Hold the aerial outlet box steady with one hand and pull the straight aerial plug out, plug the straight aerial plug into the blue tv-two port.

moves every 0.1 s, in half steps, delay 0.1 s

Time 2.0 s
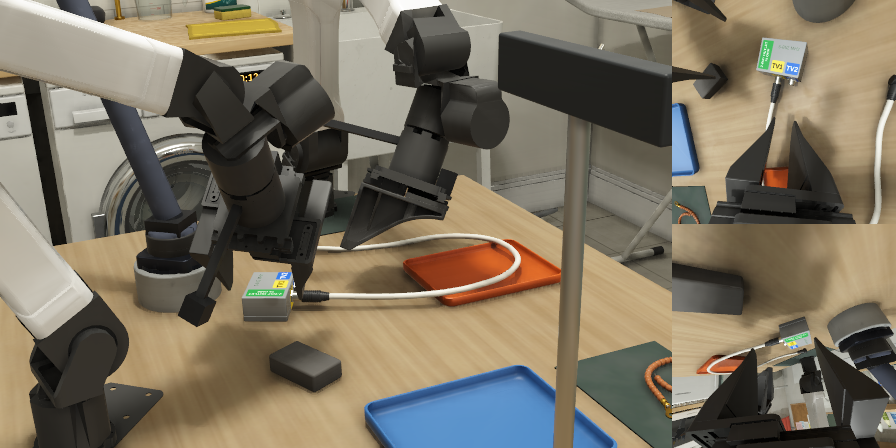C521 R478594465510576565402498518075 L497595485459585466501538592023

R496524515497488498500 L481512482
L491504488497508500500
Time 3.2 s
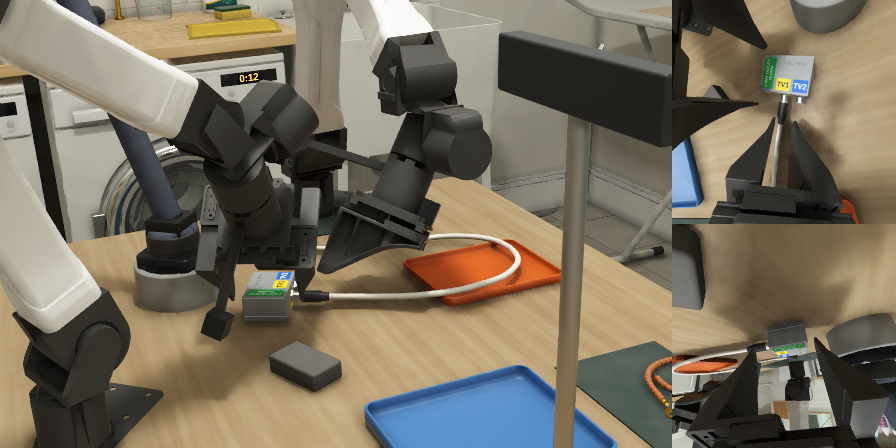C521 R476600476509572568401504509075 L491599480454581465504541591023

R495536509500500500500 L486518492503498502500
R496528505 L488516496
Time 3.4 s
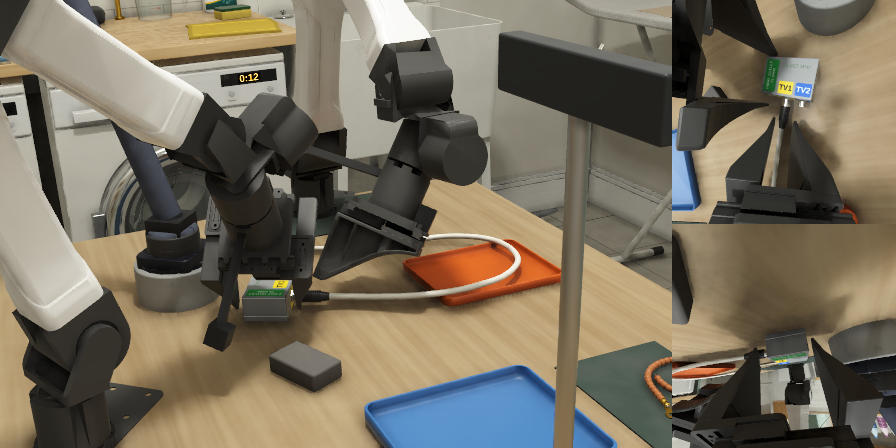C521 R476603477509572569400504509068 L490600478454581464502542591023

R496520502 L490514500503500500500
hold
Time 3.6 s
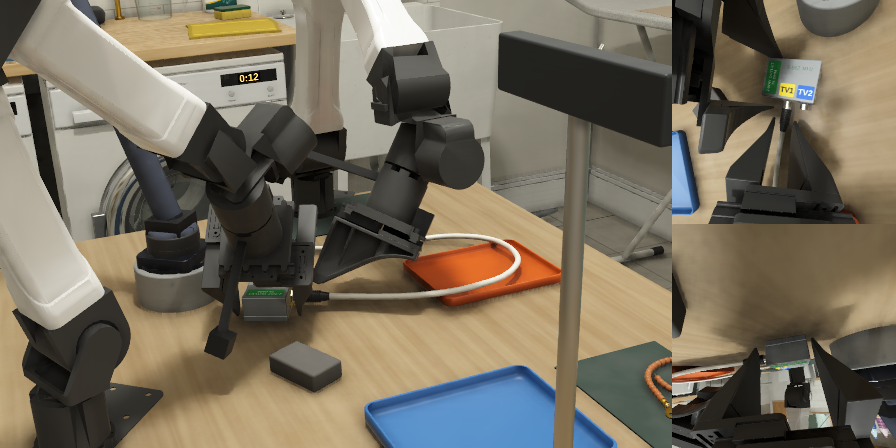C521 R476605478509572569400504509068 L489601478453581464502541591023

hold
hold
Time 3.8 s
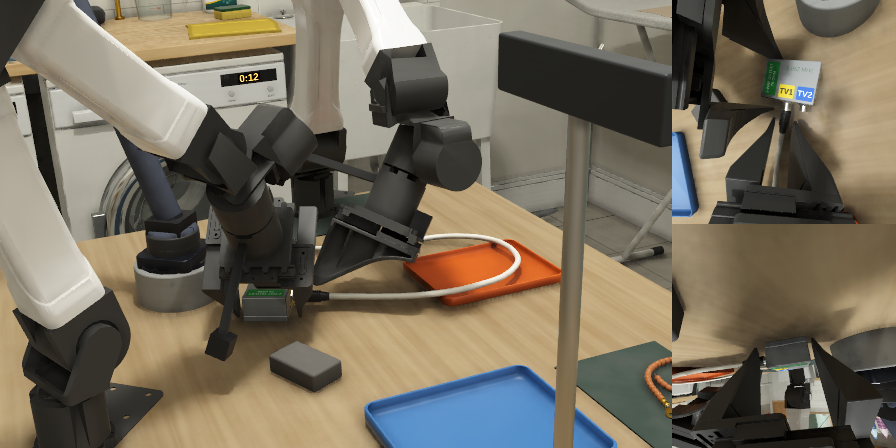C521 R476606478509572569400504509068 L489601478454581464502541591023

R497508498499502502460
R497508498499502502460
R498508499497500500460
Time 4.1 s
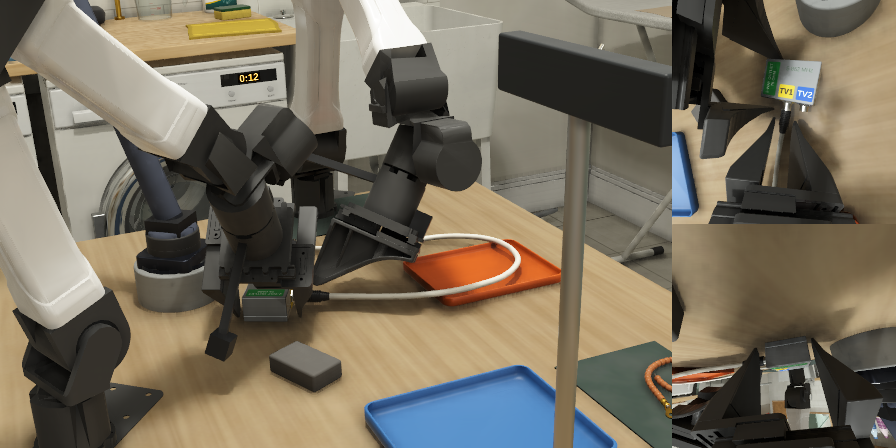C521 R476606478509572569401504509064 L489601478454581464502541591023

R498508499497500500490
R498508499497500500490
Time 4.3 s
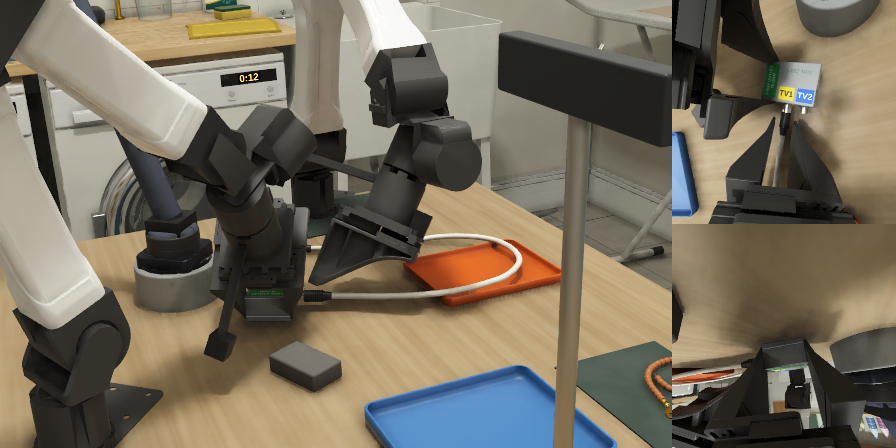C521 R476606478509572569400504509049 L489601478454581464502541591023

R498508499497500500490
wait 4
R495508496 L494512501503498502500
R495510493495500503500 L491516498503498505500
R491516488493500505500 L490520497
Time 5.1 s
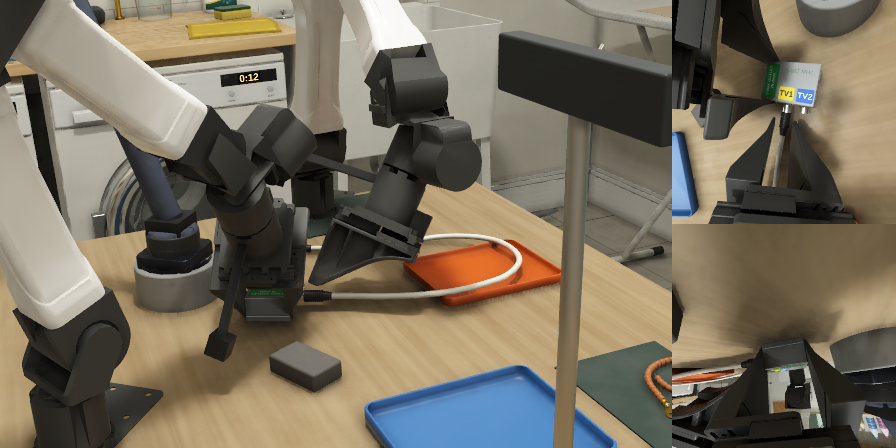C521 R476606478509572569400504509049 L489602478454581464502541591023

R488520483489502507500 L487522497503498505500
R483526479487502507500 L488522499502498504500
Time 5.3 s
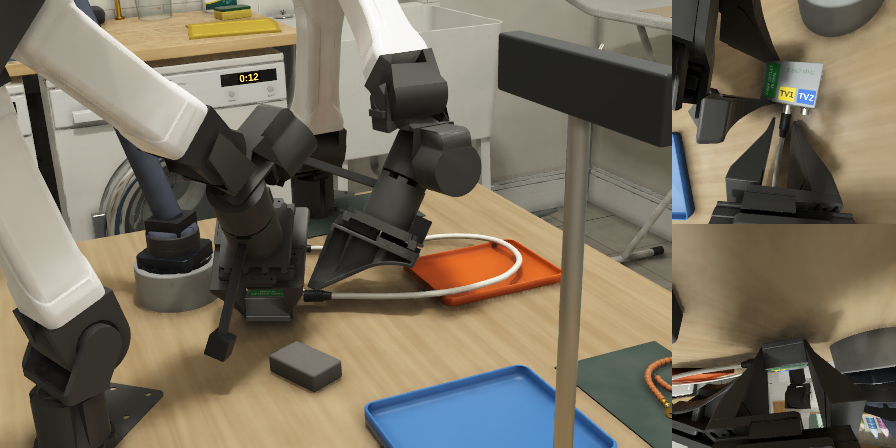C521 R476606478509572569400504509049 L488603478453581465501541591023

R483532474484502510500 L490520500
R479536468483502512500 L492516501
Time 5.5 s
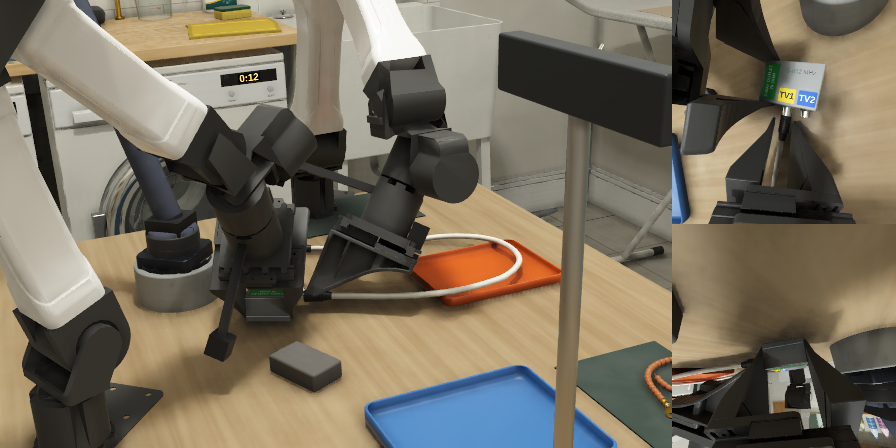C521 R476606478509572569400504509049 L487605477453581465500540591023

R477538464480502512500 L493512502
R476540463 L495508503503500502500
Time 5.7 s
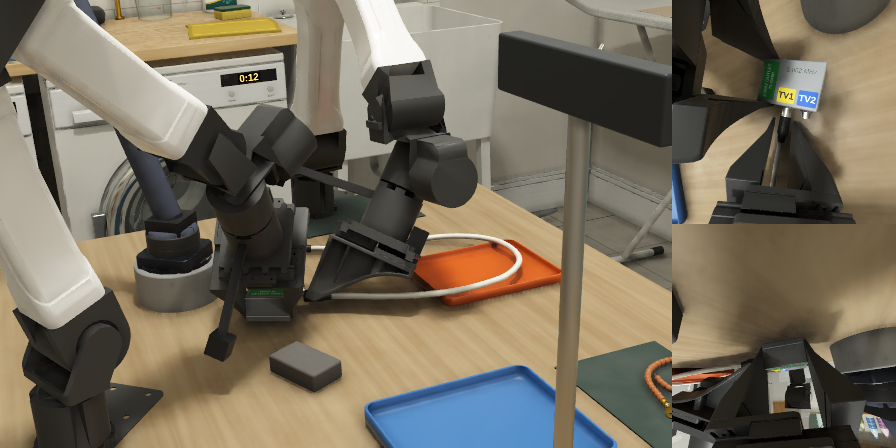C521 R476606478509572569400503509049 L487606477453581464500541591023

hold
R476540463479502514500 L493506502503500502477
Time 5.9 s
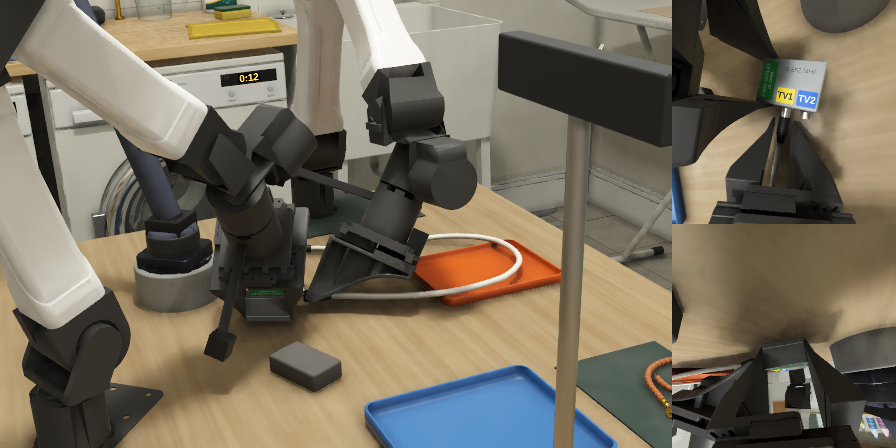C521 R476606478509572569400503509049 L487606477453581464500541591023

hold
hold
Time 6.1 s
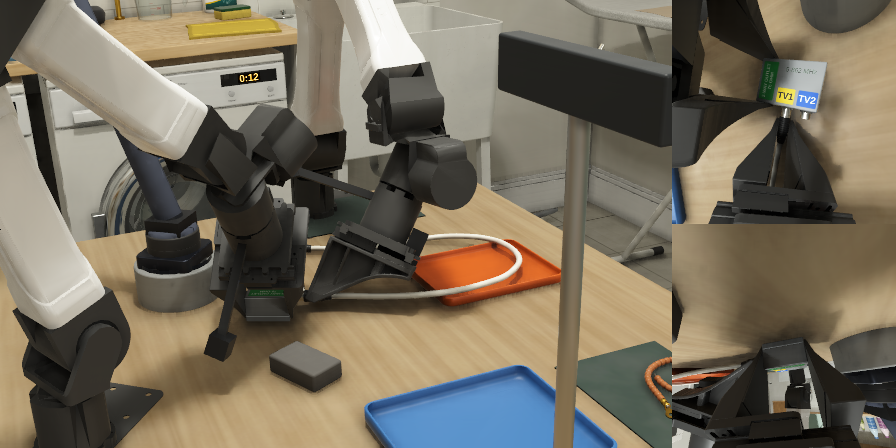C521 R476606478509572569400503509049 L487606477453581464500541591013

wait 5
R491520483491502505511 L497504500502500501510
R504502501498500499500 L500500500500500500508
